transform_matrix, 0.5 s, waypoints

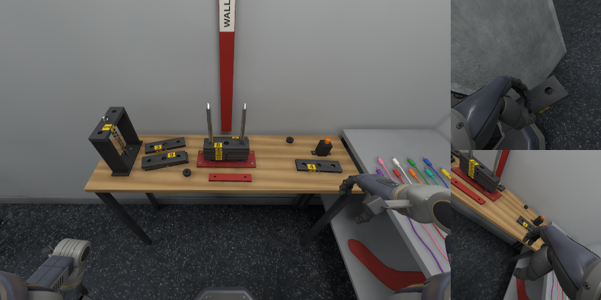R 342 -330 945, 0 0 -100, 100 0 0, 63, tips 16 7 125, 24 86 126, 6 86 126, -10 40 66, -22 39 59. L 160 485 609, 0 -1 -100, 93 -37 0, 46, tips 15 -17 124, 24 -78 125, 7 -79 125, -10 -43 56, -22 -42 51. Base. Head 0 48. Camera 111 2 1408, 67 0 -74, 0 -100 0
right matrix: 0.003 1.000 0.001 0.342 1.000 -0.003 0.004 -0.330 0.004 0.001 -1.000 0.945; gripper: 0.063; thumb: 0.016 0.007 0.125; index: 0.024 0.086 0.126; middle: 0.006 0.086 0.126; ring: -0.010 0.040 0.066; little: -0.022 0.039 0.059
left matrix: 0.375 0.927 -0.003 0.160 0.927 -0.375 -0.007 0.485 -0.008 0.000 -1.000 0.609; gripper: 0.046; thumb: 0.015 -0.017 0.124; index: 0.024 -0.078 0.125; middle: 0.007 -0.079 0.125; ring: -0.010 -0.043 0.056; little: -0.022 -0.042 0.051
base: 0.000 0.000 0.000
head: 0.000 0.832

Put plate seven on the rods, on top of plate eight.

right matrix: 0.003 1.000 0.001 0.342 1.000 -0.003 0.006 -0.330 0.006 0.001 -1.000 0.951; thumb: 0.015 0.007 0.125; little: -0.021 0.039 0.059
left matrix: 0.375 0.927 -0.003 0.160 0.927 -0.375 -0.007 0.485 -0.007 0.000 -1.000 0.619; gripper: 0.031; thumb: 0.019 -0.055 0.112; index: 0.022 -0.056 0.120; middle: 0.006 -0.061 0.120; ring: -0.010 -0.044 0.056
head: 0.002 0.832
